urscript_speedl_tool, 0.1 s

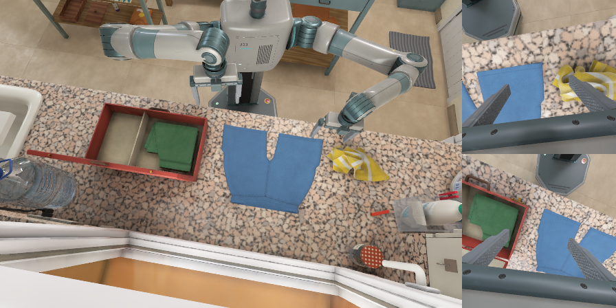R -40 768 460, 0 100 0, 100 0 6, 128. L 430 969 403, 0 100 0, 99 0 -17, 128. Base. Camera 1987, 1 95 32, 100 -1 0

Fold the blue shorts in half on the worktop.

speedl(in_tool([0.000, 0.000, 0.000, 0.00, 0.00, 0.00]), a=5) # right
rq_move(0) # right
speedl(in_tool([-0.047, -0.093, 0.001, -0.02, 0.01, 0.08]), a=5) # left
rq_move(0) # left
set_base([0.010, 0.037, 0.11])
